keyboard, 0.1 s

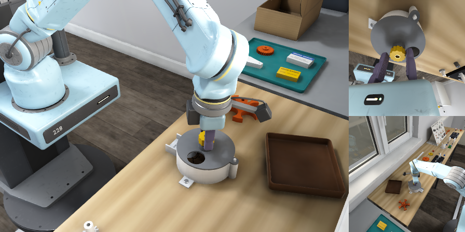R 65 441 454, 0 100 0, 7 0 -100, 40. Camera 518, 0 64 77, 100 0 0

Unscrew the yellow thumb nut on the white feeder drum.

> a5 f1 w1 e12
